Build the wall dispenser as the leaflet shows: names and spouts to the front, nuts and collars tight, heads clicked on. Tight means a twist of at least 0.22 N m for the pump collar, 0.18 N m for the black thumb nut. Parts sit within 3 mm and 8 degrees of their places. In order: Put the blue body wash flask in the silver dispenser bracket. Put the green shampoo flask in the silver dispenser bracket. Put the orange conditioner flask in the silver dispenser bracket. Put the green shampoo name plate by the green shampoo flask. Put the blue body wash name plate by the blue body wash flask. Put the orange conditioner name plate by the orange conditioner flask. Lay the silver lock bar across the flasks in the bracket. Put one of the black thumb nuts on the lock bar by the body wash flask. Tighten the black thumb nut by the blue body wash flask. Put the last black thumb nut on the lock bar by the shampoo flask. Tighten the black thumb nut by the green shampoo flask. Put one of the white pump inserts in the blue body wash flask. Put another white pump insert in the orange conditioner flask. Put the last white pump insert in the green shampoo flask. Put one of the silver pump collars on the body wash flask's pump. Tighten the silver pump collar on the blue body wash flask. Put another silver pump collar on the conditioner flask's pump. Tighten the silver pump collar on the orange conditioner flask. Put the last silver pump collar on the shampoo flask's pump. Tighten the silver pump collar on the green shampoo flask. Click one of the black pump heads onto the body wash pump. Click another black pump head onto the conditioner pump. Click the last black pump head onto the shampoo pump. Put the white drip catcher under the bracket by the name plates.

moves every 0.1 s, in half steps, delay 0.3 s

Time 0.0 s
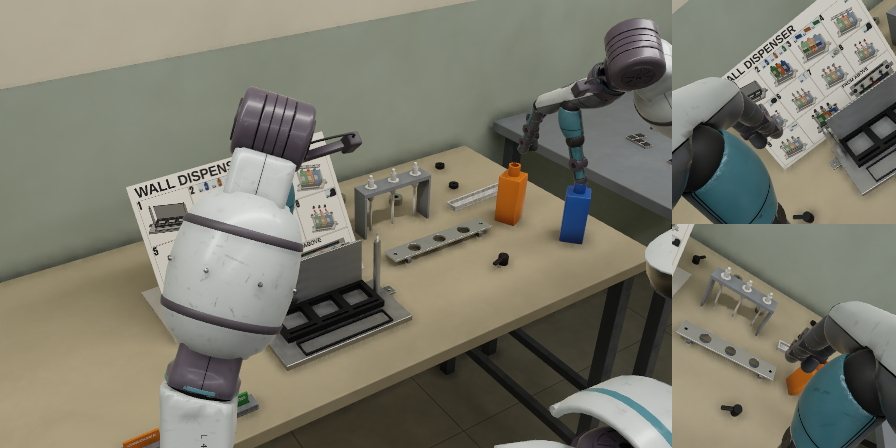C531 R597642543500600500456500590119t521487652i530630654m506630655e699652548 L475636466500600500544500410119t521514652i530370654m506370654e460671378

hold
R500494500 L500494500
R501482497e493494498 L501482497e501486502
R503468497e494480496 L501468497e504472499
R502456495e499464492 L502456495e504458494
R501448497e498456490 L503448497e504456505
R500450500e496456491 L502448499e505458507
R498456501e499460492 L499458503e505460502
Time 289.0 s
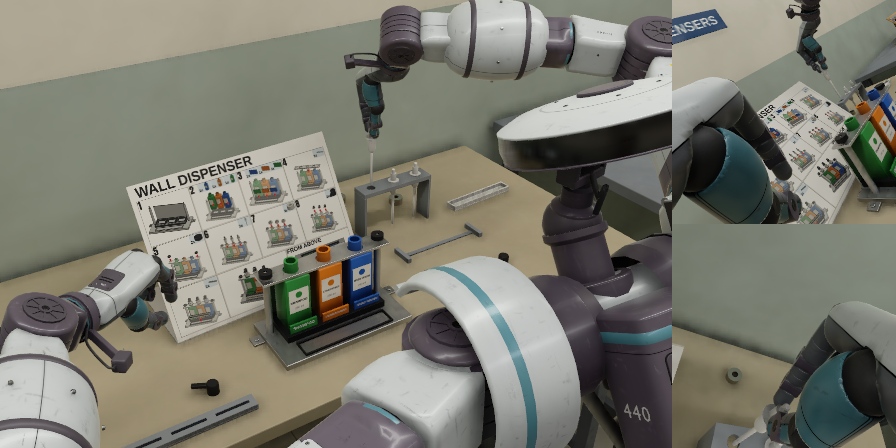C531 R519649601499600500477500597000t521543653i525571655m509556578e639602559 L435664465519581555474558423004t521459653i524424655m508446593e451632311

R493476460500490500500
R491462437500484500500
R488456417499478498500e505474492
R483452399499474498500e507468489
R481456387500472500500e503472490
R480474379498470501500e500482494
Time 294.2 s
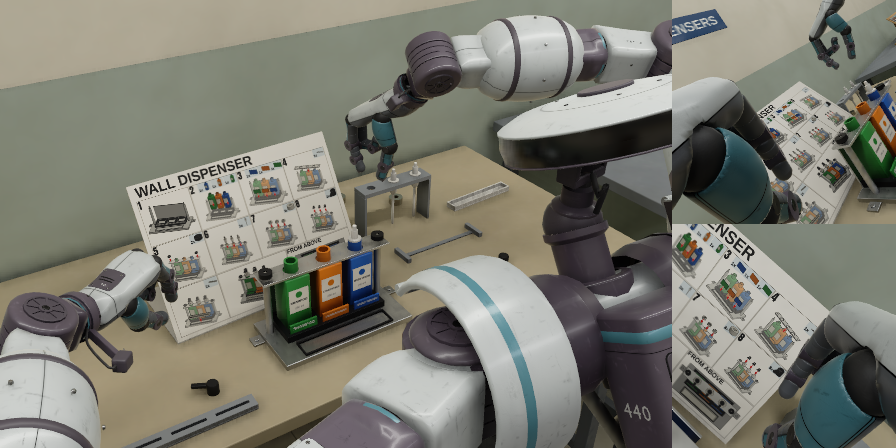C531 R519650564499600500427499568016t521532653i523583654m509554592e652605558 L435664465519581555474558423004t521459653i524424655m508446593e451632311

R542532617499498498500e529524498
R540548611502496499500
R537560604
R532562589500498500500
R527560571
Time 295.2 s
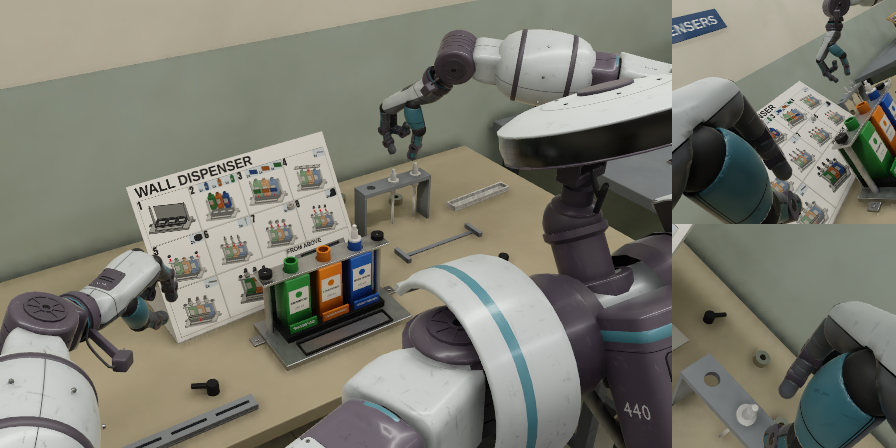C531 R536669611500600499424501565016t521532653i523583654m509554593e663621558 L435664465519581555474558423004t521459653i524424655m508446593e451632311

hold
R490514497
R483528494500498500500
R480536493
R483536494
R490534495
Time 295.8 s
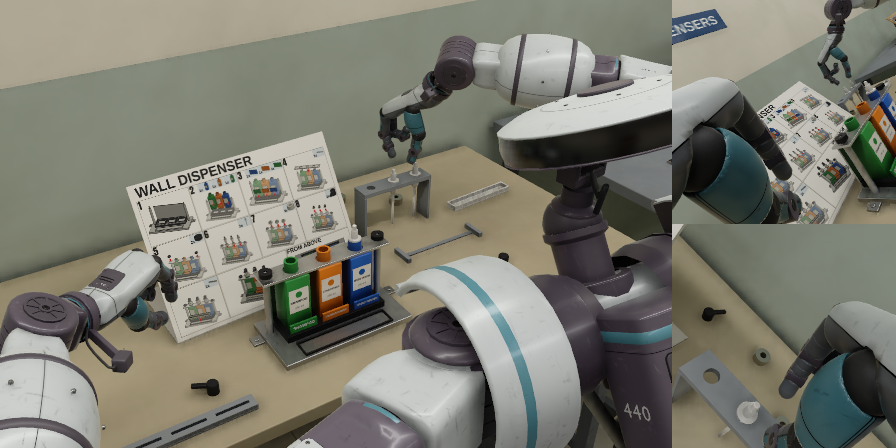C531 R535672611500600500424500565016t521532653i523583654m509554593e662623559 L435664465519581555474558423004t521459653i524424655m508446593e451632311

R495526498
R497514497
R497506499
Re502494499
R500500500502500499500 Le501500497
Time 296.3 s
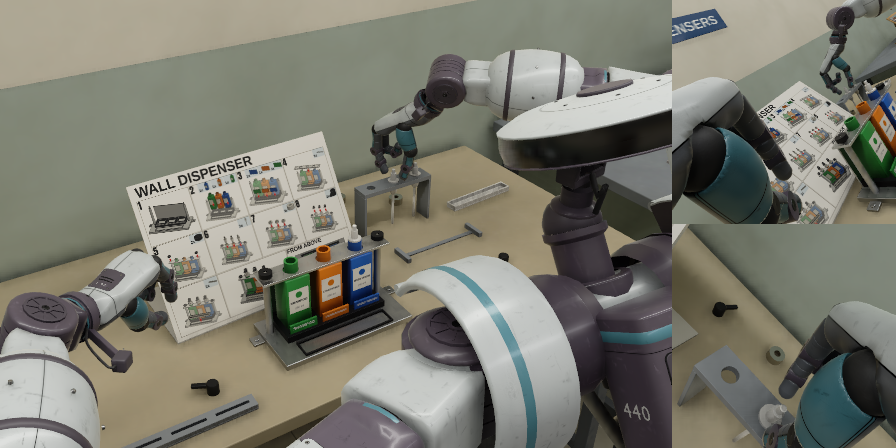C531 R532680610500600499424501565016t521532653i523583654m509554593e660626559 L435664465519581555474558423004t521459653i524424655m508446593e451632311

hold
hold
hold
hold
R501498502
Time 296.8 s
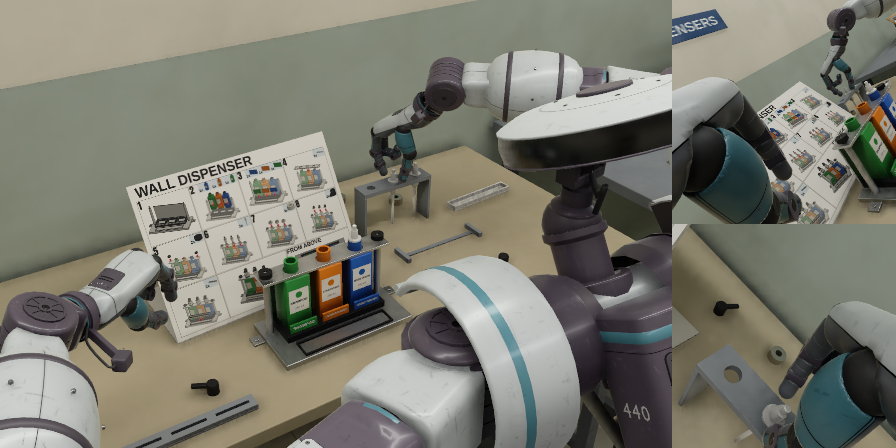C531 R532681610501600500424500565016t521532653i523583654m509554593e660624559 L435664465519581555474558423004t521459653i524424655m508446593e451632311

R501498502
hold
hold
Rt500502500
Rt500505500i500497500
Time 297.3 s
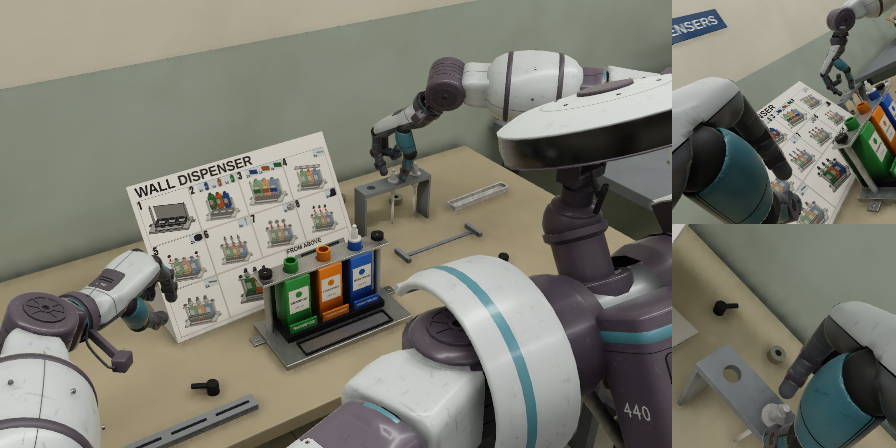C531 R532680610501600500424500565016t521532653i523583654m509554593e660624559 L435664465519581555474558423004t521459653i524424655m508446593e451632311

Rt500505500
Rt500505500i500497500
Rt500504500i500496500
Rt500504500
Rt500504500i500496500
Rt500504500i500496500
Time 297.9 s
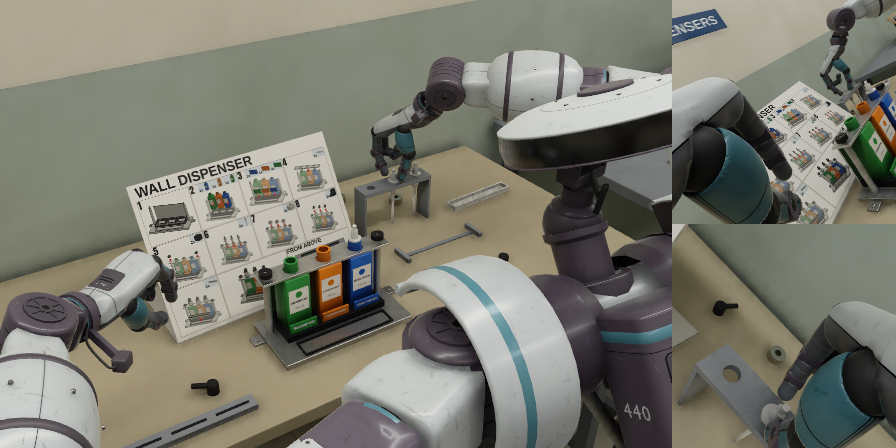C531 R532680610501600500424500565007t521539653i523579655m509554593e660624559 L435664465519581555474558423004t521459653i524424655m508446593e451632311

Rt500505500i500496500
Rt500499500i501496500
Rt500499500i500496500
Rt500503499i500499500
Rt501509498i501497499m500500498
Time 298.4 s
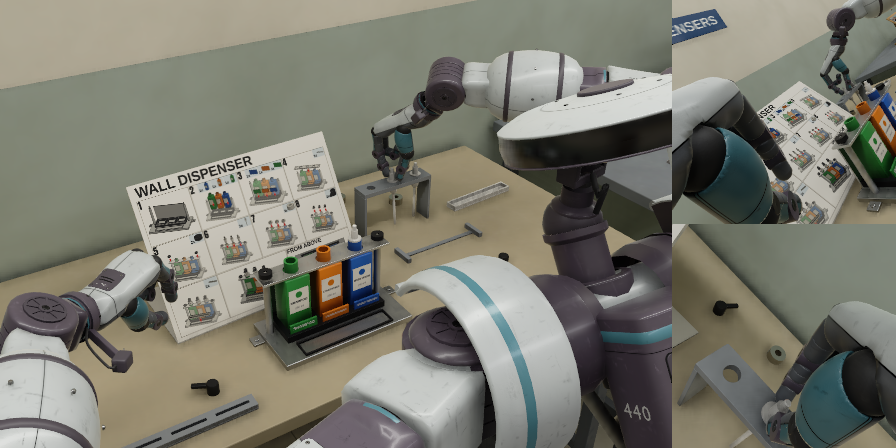C531 R532680610501600500424500565001t521542654i524573655m509554593e660624559 L435664465519581555474558423004t521459653i524424655m508446593e451632311

Rm500499496
Ri501496499
Rm500500496
Ri500495498m500500496
Ri500494498m500500496
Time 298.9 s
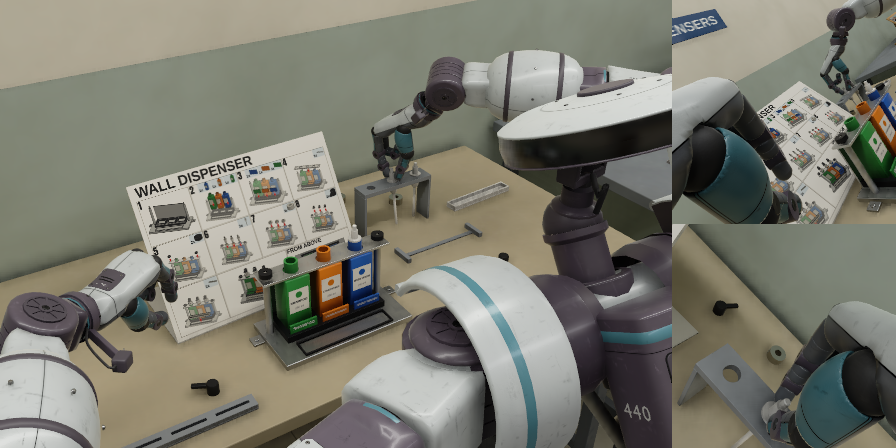C531 R532680610501600500424500565000t522545653i525573655m509554589e660624559 L435664465519581555474558423004t521459653i524424655m508446593e451632311

Rm500500496
R498496501t501507498m500500496
R498484501m500500496
R500468500i501494498m500501497
R500448500t501508498i501493498m500501498
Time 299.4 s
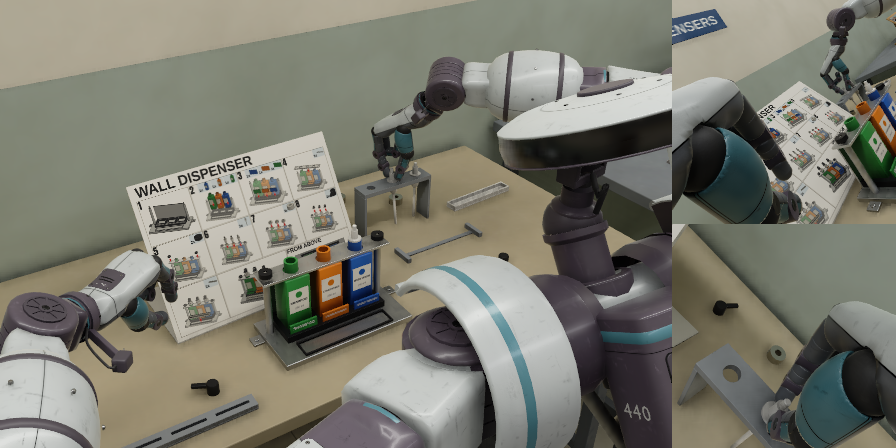C531 R532680610501600500424500565000t521544653i524573655m509554583e660624559 L435664465519581555474558423004t521459653i524424655m508446593e451632311

R500434500m500501498
R500426500m500501498
R500426500i501492498
R500430500e494466496
R500436500
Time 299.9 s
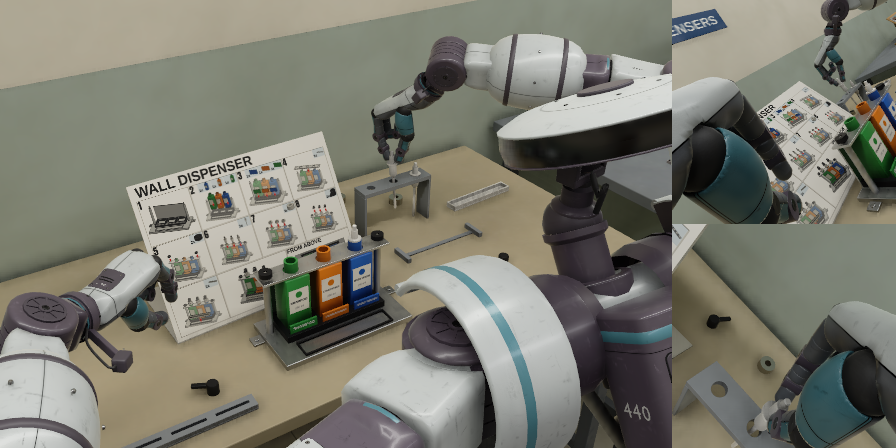C531 R532664610500600501424500565000t521545653i524573655m509556579e659620559 L435664465519581555474558423004t521459653i524424655m508446593e451632311

R500448500t501508497i501491497
R500464500t501509497
R501482502
hold
hold
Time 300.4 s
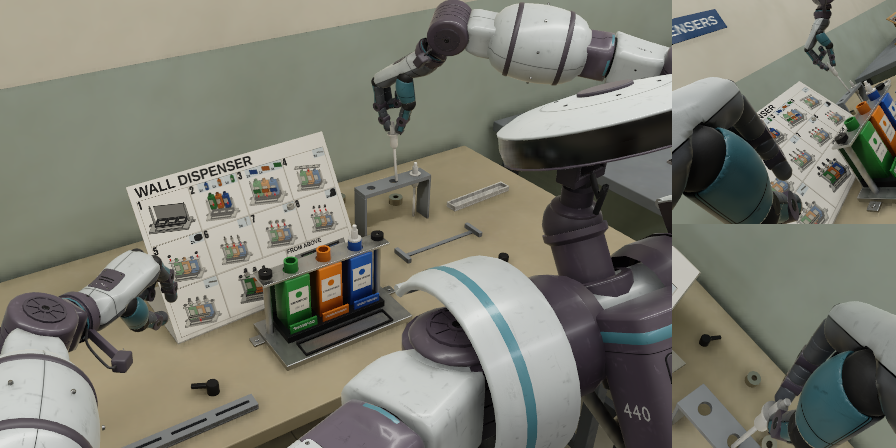C531 R532651610500600501424500565000t521545653i524572655m509556579e658613558 L435664465519581555474558423004t521459653i524424655m508446593e451632311

Rt501510497
Ri501491497
Ri502490497
hold
R502502499t502511497
hold
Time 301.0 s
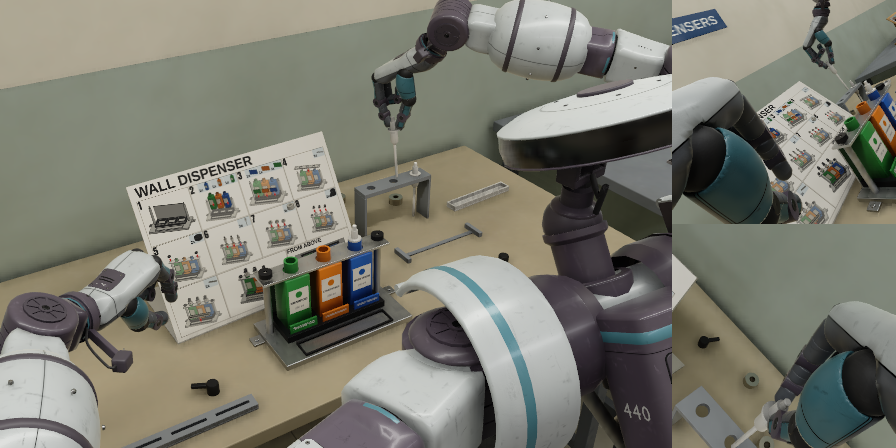C531 R532650610500600500424500565000t521545653i524572655m509556579e658613558 L435664465519581555474558423004t521459653i524424655m508446593e451632311

hold
Ri501489496
hold
R495494491
R488486475
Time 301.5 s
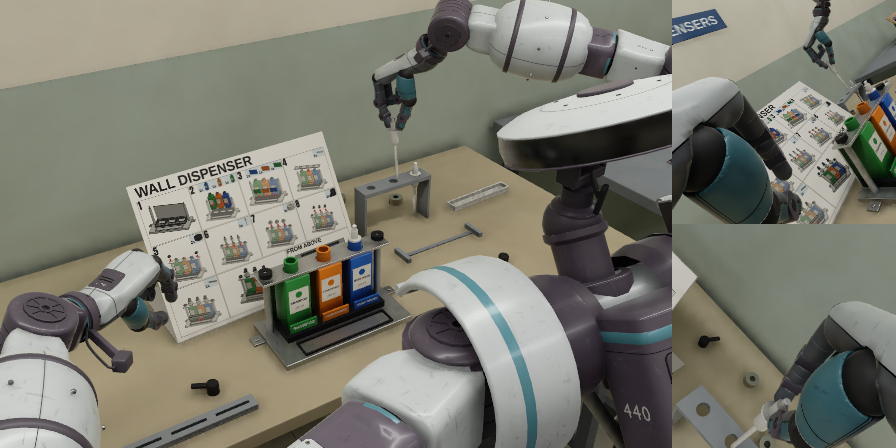C531 R532650610500600500424500565000t521545653i525573655m509556579e658613558 L435664465519581555474558423004t521459653i524424655m508446593e451632311

R478476453500502500500e492476497
R470468432
R462460416500502500500
R455456404500502500500
R452460396500502500500e464456496
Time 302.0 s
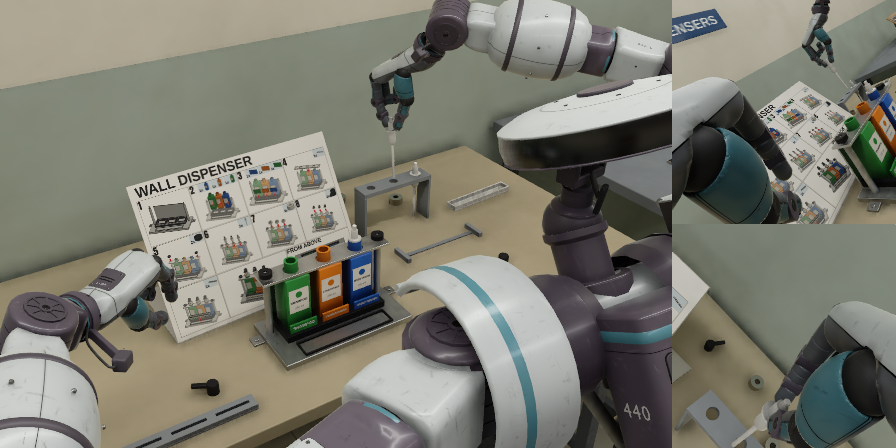C531 R529647603500600500424500565000t521545653i524572654m509556579e657609558 L435664465519581555474558423004t521459653i524424655m508446593e451633311

R450468391500502500500
R449478389500502500500
R449490389499502498500e446468499
R447496390499504498500e443462496
R447498388e438466496
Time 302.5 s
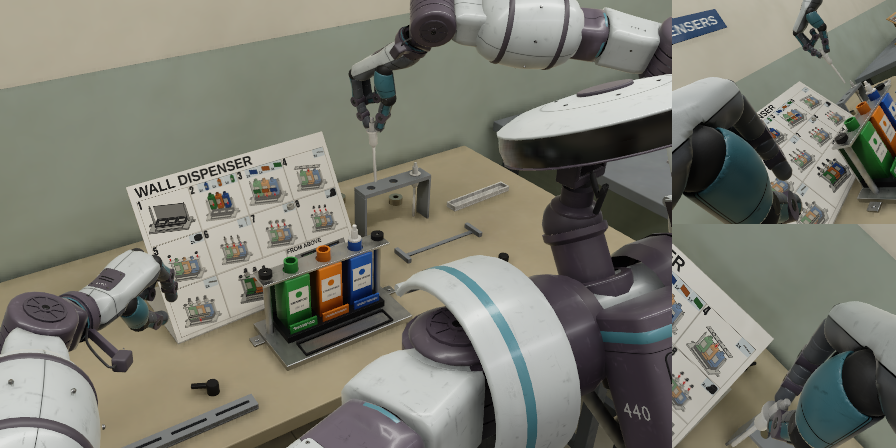C531 R516637575500600501426499567000t521545653i524572654m509556579e647600557 L435664465519581555474558423004t521459653i524424655m508446593e451632311

R448498387498502501500e433468493
R449498389498502501500e426466490
R454502396e427470489
R458506407500502500500e434474489
R469514430
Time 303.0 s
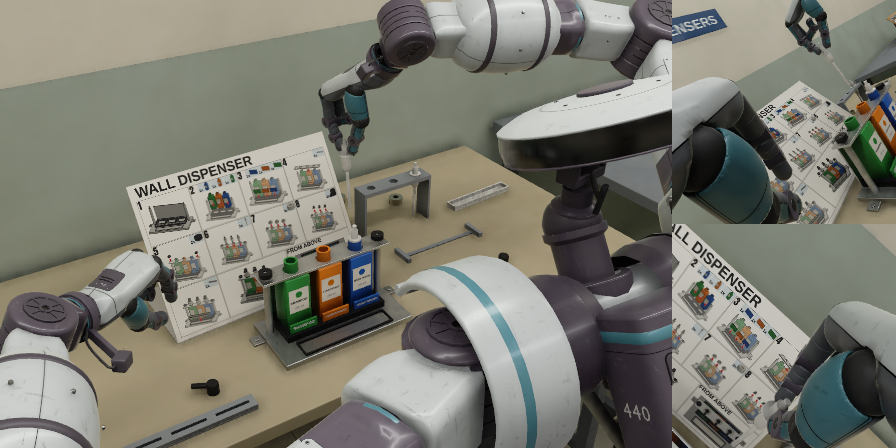C531 R502636545500600500428500569000t521545653i524572654m509556579e630590555 L435664465519581555474558423004t521459653i524424655m508446593e451632311

R481522460
R492522484
R499512496
hold
hold
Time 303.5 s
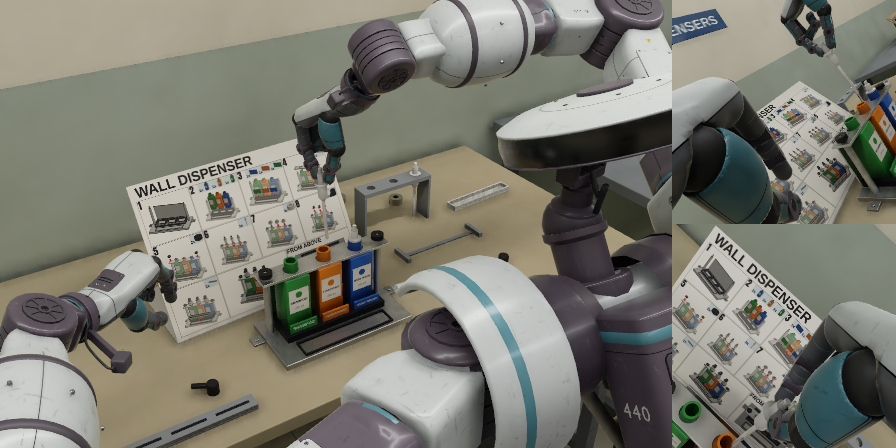C531 R494640526501600501428500570000t521545653i524572654m509556579e618587553 L435664465519581555474558423004t521459653i524424655m508446593e451632311

hold
R503512501502500506500
R504524500504500511500
R506544500504500509500e512520508
R504560499504500505500e502524510
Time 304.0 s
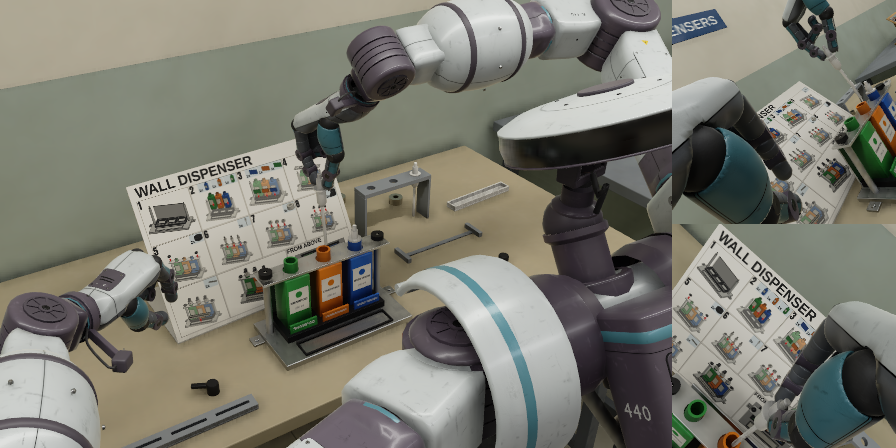C531 R494640526500600501428500570000t521545653i524572654m509556579e618588554 L435664465519581555474558423004t521459653i524424655m508446593e451632311

R500570500e494534513
R498570501e492532512
R498564501e491530510
R500556500e493528509
R502548499e495528508
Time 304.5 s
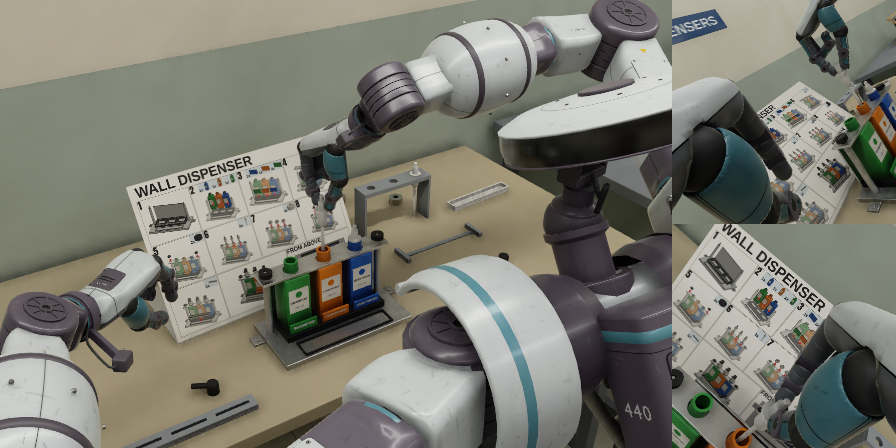C531 R494655526495600504429494570000t521545653i524572654m509556579e619596557 L435664465519581555474558423004t521459653i524424655m508446593e451632311

R499542498e495526508
R499536498e497522508
R500528500e497510503
R500516500e499508503
Re501504502
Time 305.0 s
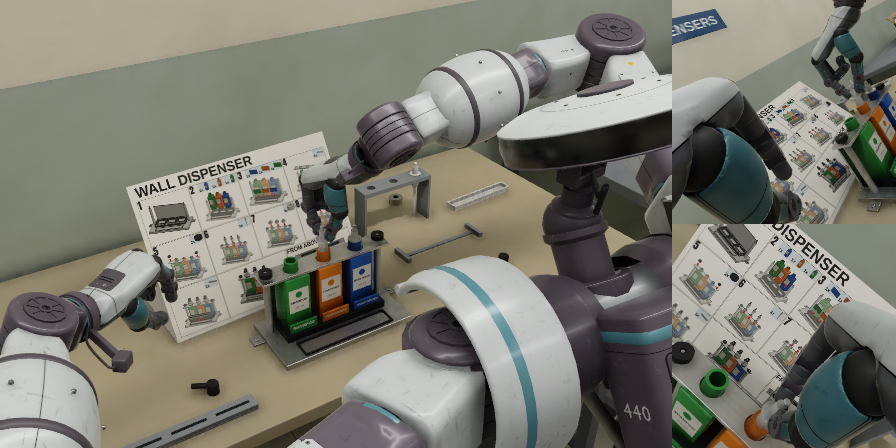C531 R494670526495600504428494570000t521545653i524572654m509556579e617603559 L435664465519581555474558423004t521459653i524424655m508446593e451632311

hold
hold
R500500500500502500500t502508498i501492498
R500500500500506500500t501503499i501497499
R500500500500506500500t500499500i500501500
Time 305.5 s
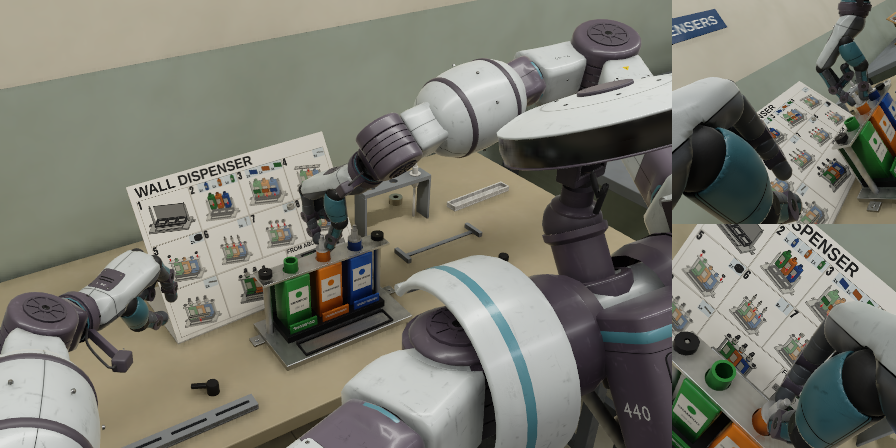C531 R494672526495600504428494570000t521545653i524572654m509556579e616603559 L435664465519581555474558423004t521459653i524424655m508446593e451632311

R500500500498506501500
Rt500499500i500501500
R500496500
R500480500502496499500t500497500i499503500
R501462504502490499500t500492500i499507500m500499503e518478495
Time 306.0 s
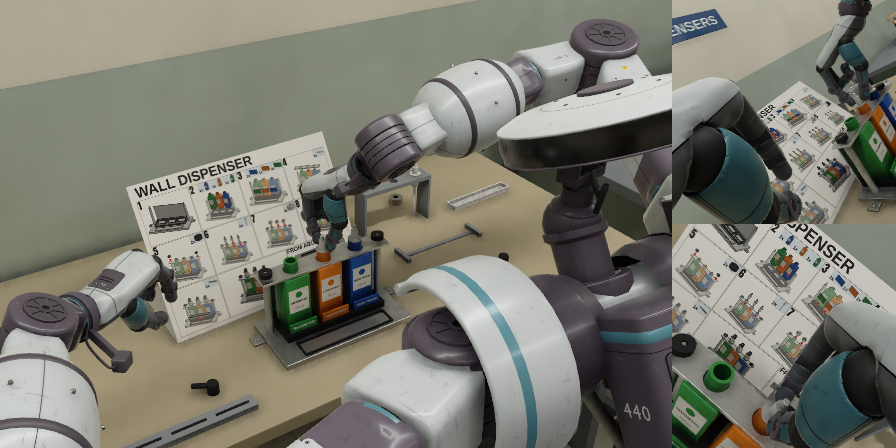C531 R494672526495600503432494573001t521543653i524574655m509556579e616604559 L435664465519581555474558423004t521459653i524424655m508446593e451632311

R516448524t500491500i498509500m500500505e541474495
R529444549499496498500t500493500i499506500m500499510e561482498
R546450577e581494499
R556458596497498499500m500501505e591502497
R561462605497498499500m500500503e597506495
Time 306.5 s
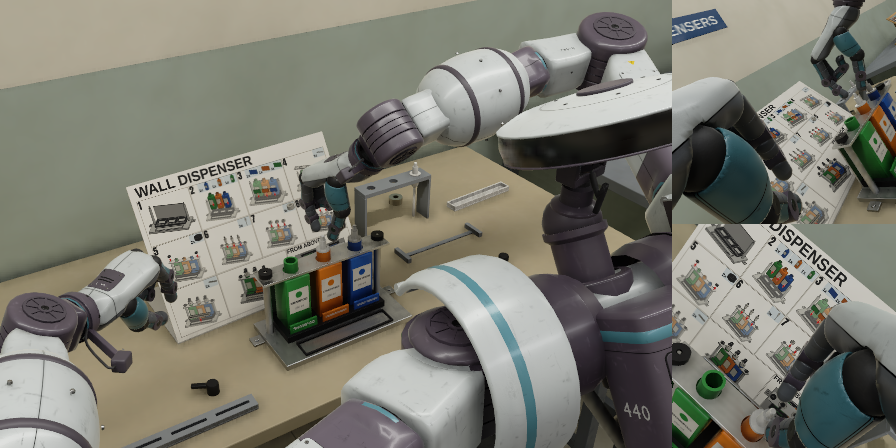C531 R497661531495600504428494569014t521534653i523583655m509555584e623599558 L435664465519581555474558423004t521459653i524424655m508446593e451632311

R561464605499498498500m500500503e590510494
R561470605499498498500e581516493
R561478605499498498500m500500502e574516491
R562490607499498496500e567520491
R563498609e559526492
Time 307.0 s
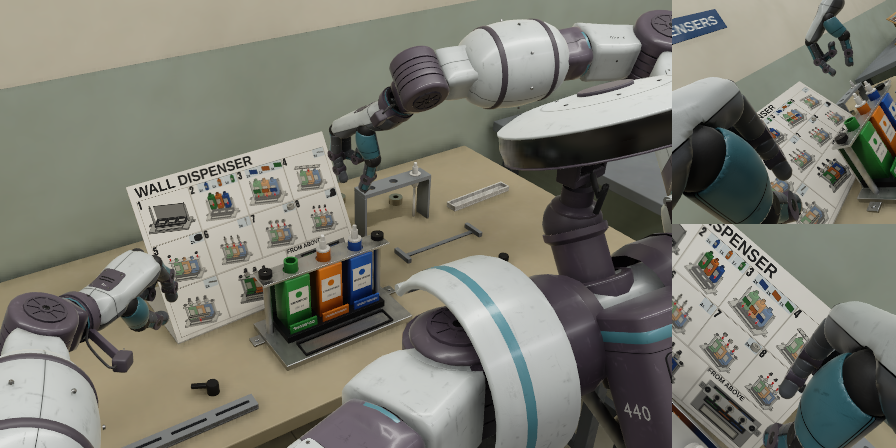C531 R513651558496600502427496568015t521533653i523583655m509554591e648601557 L435664465519581555474558423004t521459653i524424655m508446593e451632311

R563508609499500498500e553528493
R562516607499498498500e547528493
R561530603e543534494
R560538601499498498500e535532495
R559544599499498498500e528530496
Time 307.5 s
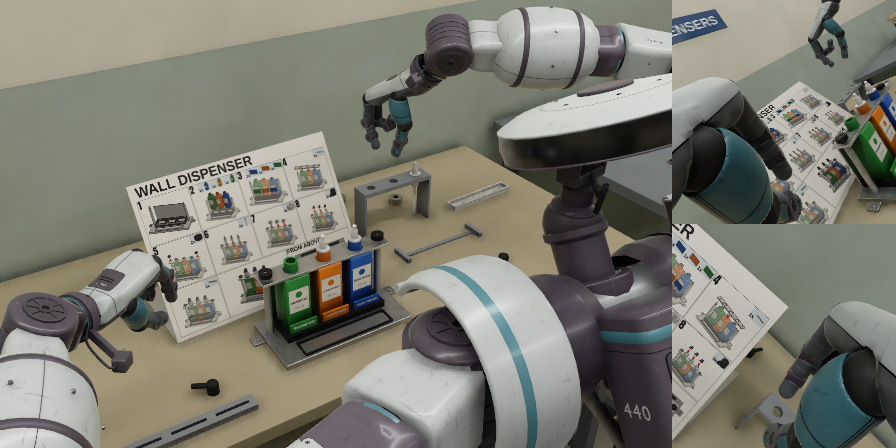C531 R528651585498600501426498567015t521533653i523583655m509554592e663608555 L435664465519581555474558423004t521459653i524424655m508446593e451632311

R557546598499498498500e521530498
R549548584
R539546569500500500500
R526548541
R512536519
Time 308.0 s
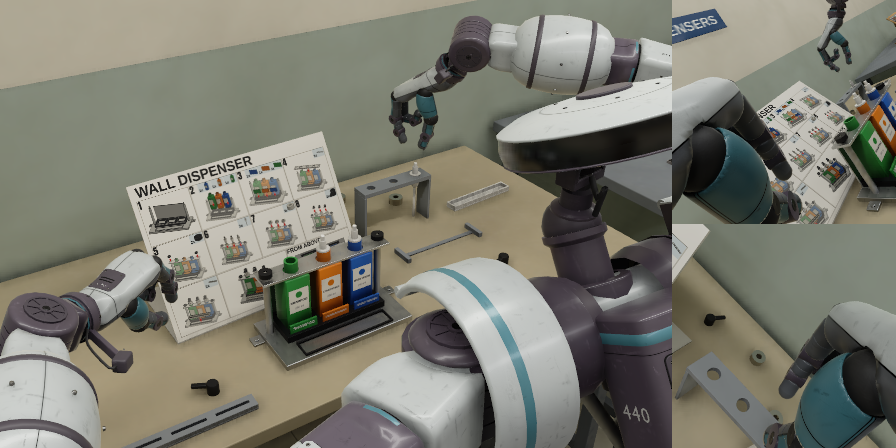C531 R544661612500600500424500565015t521533653i523583655m509554592e670616555 L435664465519581555474558423004t521459653i524424655m508446593e451632311

R501522504
R500506500
R499500498
hold
R497502499
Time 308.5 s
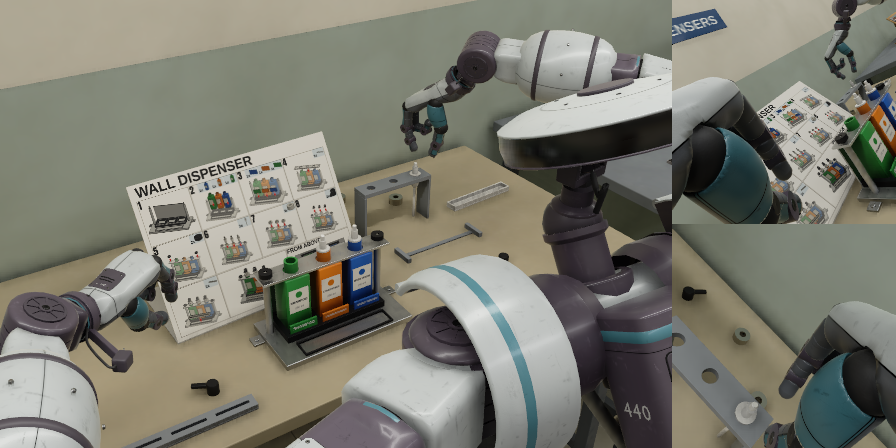C531 R549670620500600500424500565015t521533653i523583655m509554592e671621555 L435664465519581555474558423004t521459653i524424655m508446593e451632311

R492512497
R484524491500498500500
R481534490e489502506
R484534491e491504504
R489528493
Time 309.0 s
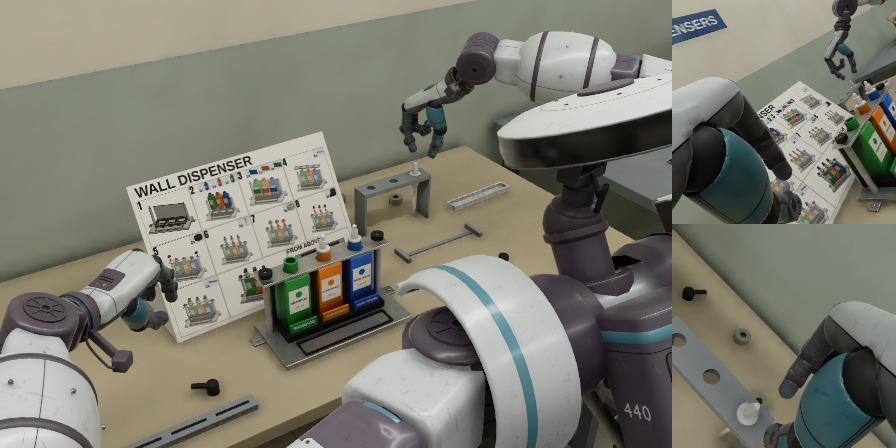C531 R548672619500600500424500565015t521533653i523583655m509554592e670622556 L435664465519581555474558423004t521459653i524424655m508446593e451632311

R494524496
R497516499
hold
hold
hold
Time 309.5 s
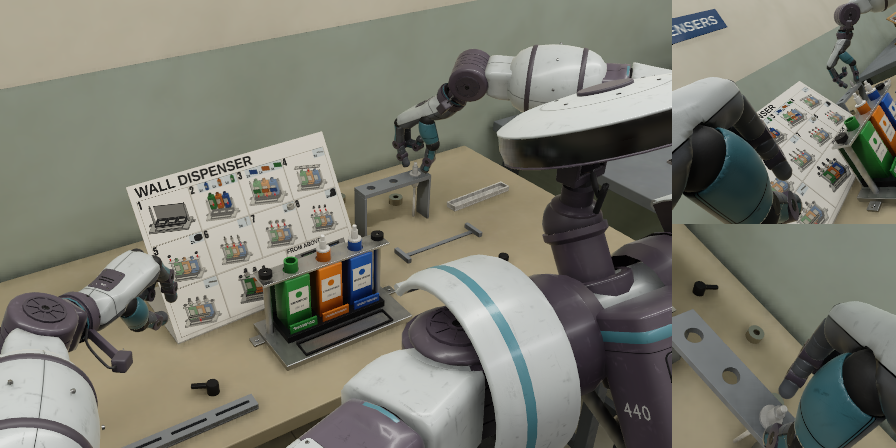C531 R545680617500600500424500565015t521533653i523583655m509554592e669624556 L435664465519581555474558423004t521459653i524424655m508446593e451632311

Rt500504500i500497500
Rt500505500i500495500
Rt500505500
Rt500504500i500495500
Rt500504500i500495500
Rt500504500i501495500
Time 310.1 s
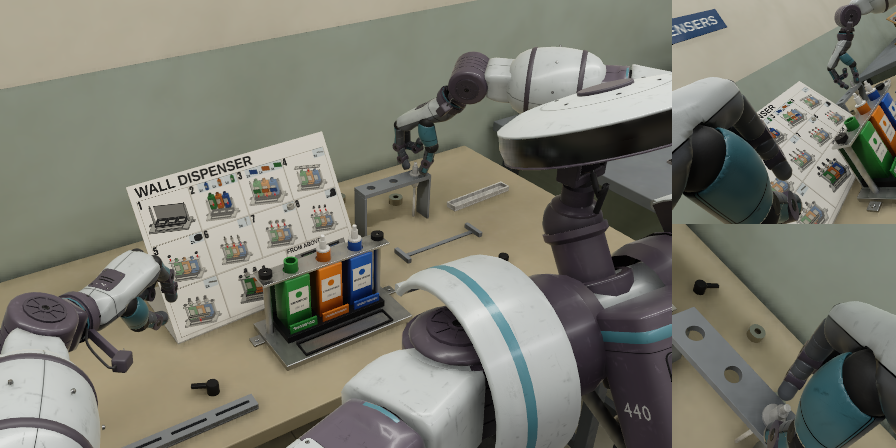C531 R544680617500600500424500565009t521537653i523579655m509554592e669624556 L435664465519581555474558423004t521459653i524424655m508446593e451632311

Rt500504500i501495500
Rt500504500i501495500
Rt500499500i500495500
Rt500504499i500496499
Rt501509497i501493497m500500497
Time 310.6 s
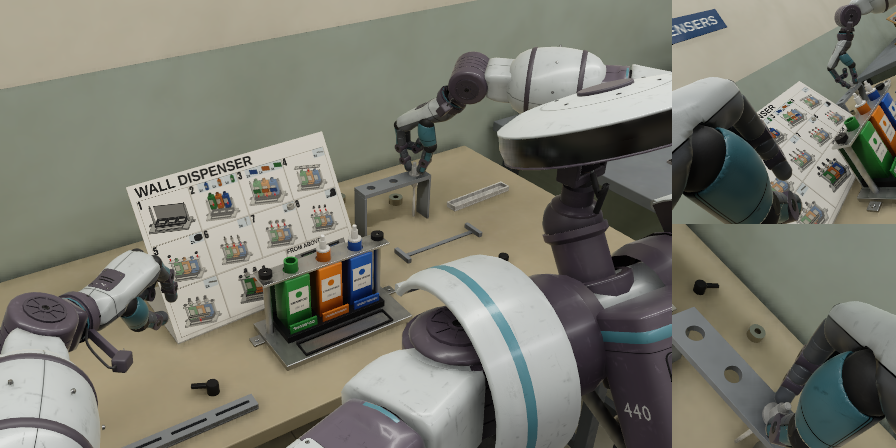C531 R544680617500600500424500565001t521542654i524573655m509554592e669624556 L435664465519581555474558423004t521459653i524424655m508446593e451632311

Rt502514496i502490496m500499496
hold
Rt501512497m500500496
Rm500500496
Rm500500496
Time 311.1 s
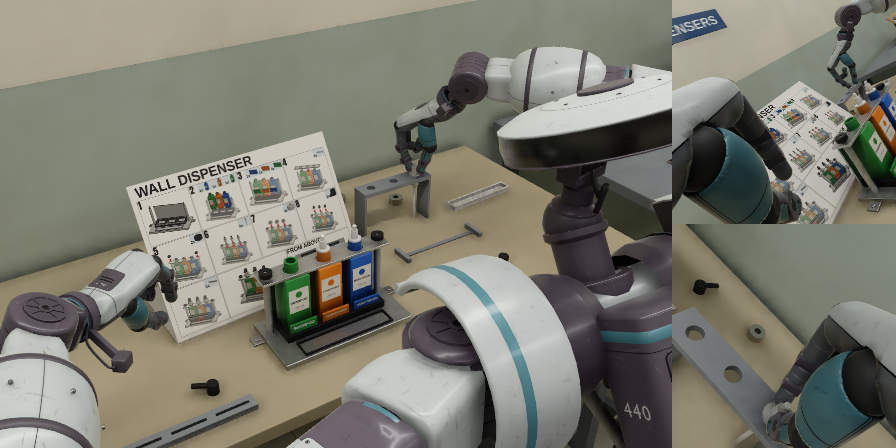C531 R544680617500600500424500565000t522543653i525572655m509554589e669624556 L435664465519581555474558423004t521459653i524424655m508446593e451632311

Ri501489496m500500496
R500490500
R500476500m500500496
R500458500
R500440500e497474497
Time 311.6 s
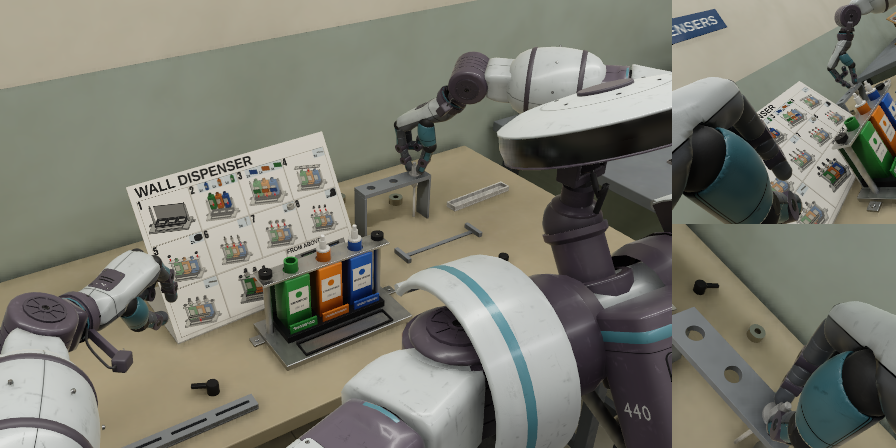C531 R544680617500600500424500565000t521544653i524572655m509554583e669624556 L435664465519581555474558423004t521459653i524424655m508446593e451632311

R500428500m500501498e495468498
R500424500e493470498
R500426500e493472498
R500432500e494468496
R500442500e494472496
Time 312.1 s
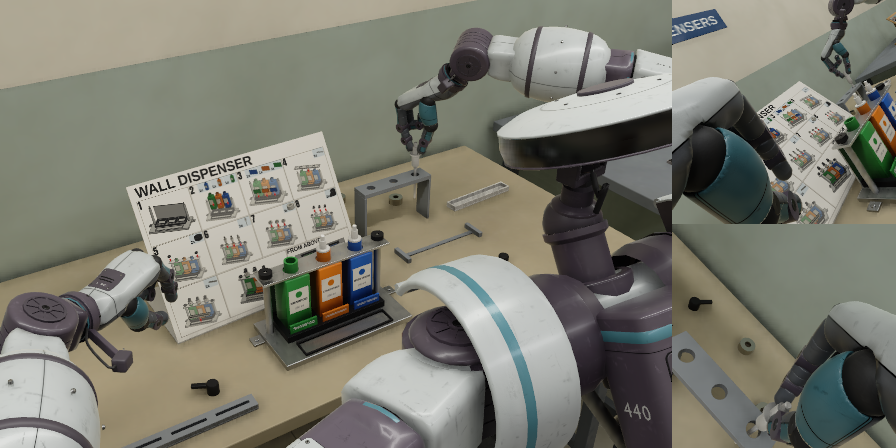C531 R544663617500600500424500565000t521544653i524572655m509555579e668617556 L435664465519581555474558423004t521459653i524424655m508446593e451632311

R500456500e495482498
R497472499e494488500
R498488501e494498502
Re498500501
hold
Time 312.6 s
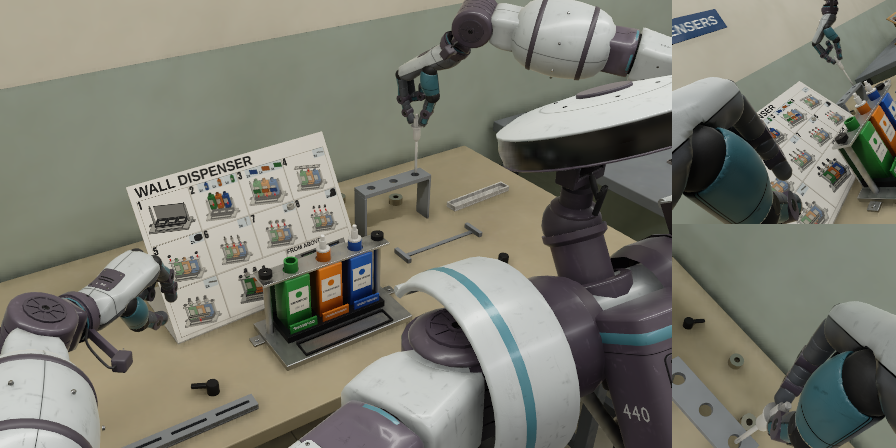C531 R544650617500600500424500565000t521544653i524572655m509555579e667611555 L435664465519581555474558423004t521459653i524424655m508446593e451632311

hold
R492492484
R480482469
R466472451502500499500
R456464435501502497500
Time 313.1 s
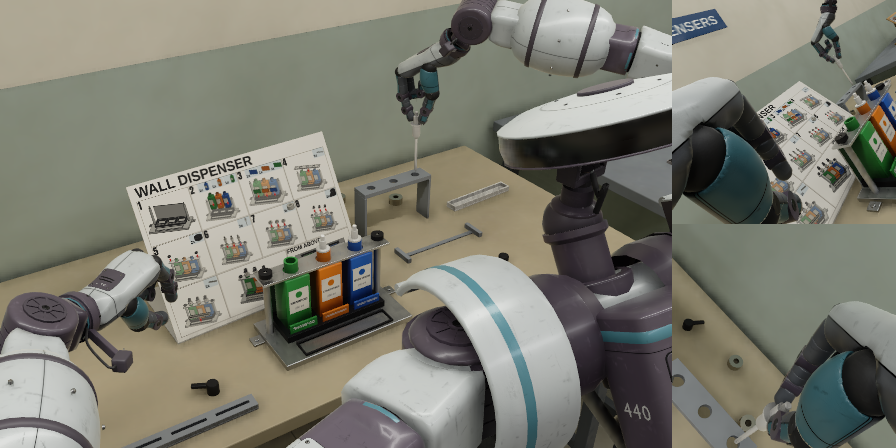C531 R543649615500600500424500565000t521544653i524572655m509555579e667611555 L435664465519581555474558423004t521459653i524424655m508446593e451632311

R449456421e472464500
R443452412500502500500e470460499
R440452409e461460500
R439458408500502500500e457460499
R437466406e452460499
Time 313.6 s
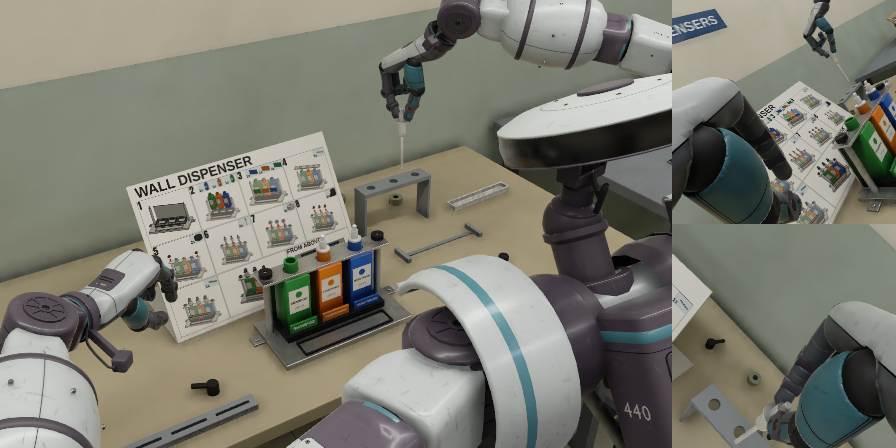C531 R530638595500600501425500566000t521544653i524572655m509555579e661604555 L435664465519581555474558423004t521459653i524424655m508446593e451632311

R435474403498502501500e448460498
R434484401e442464499
R434492401500502500500e437466498
R434498401e430468497
R434498401e430468495
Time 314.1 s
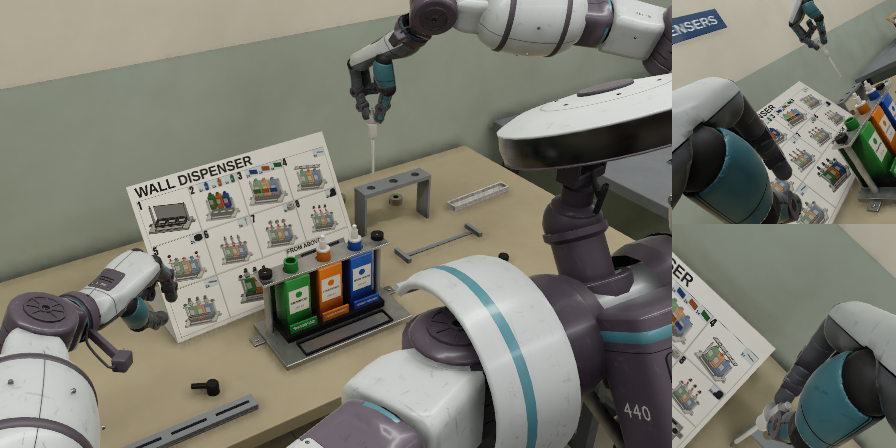C531 R515631572500600500426500567000t521544653i524572655m509555579e647593555 L435664465519581555474558423004t521459653i524424655m508446593e451632311

R434502401498502501500e424470492
R434500401e420468487
R434502401e417468484
R434500401500500500500e409492492
R434502401500502500500e404508496
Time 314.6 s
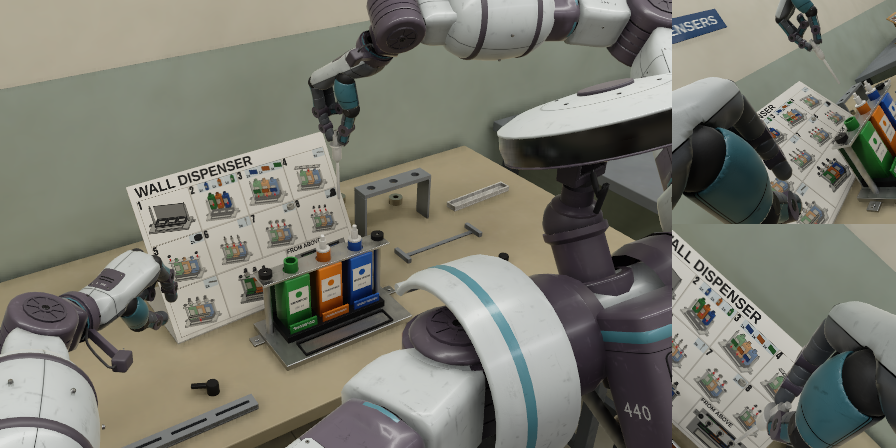C531 R497631545500600500427500568000t521544653i524572655m509555579e628584553 L435664465519581555474558423004t521459653i524424655m508446593e451632311

R438512406
R453526428501502502500
R472544455
R488546481
R499540496498500501500
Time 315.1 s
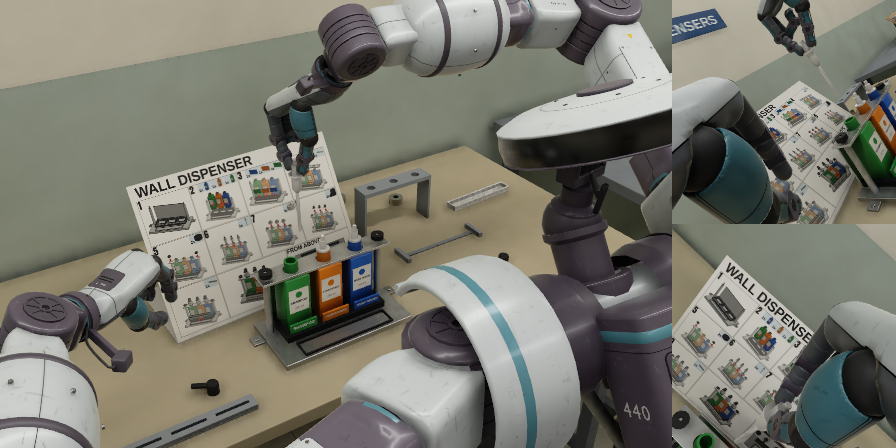C531 R481634520500600500428500570000t521544653i524572655m509555579e604583549 L435664465519581555474558423004t521459653i524424655m508446593e451632311

R500522500
hold
hold
hold
R501518502e502498499
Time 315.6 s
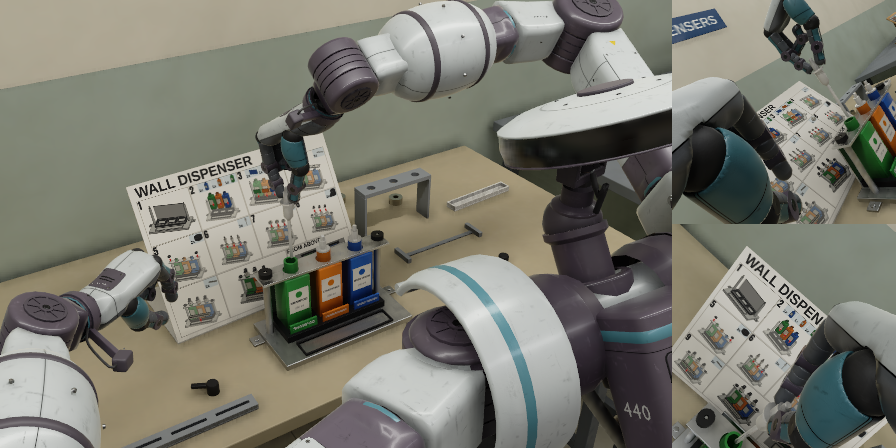C531 R479642518500600500428500570000t521544653i524572655m509555579e601587550 L435664465519581555474558423004t521459653i524424655m508446593e451632311

R501536502501500502500e500510504
R500552500e497522510
R499562498e493528511
R499564498
R500560500
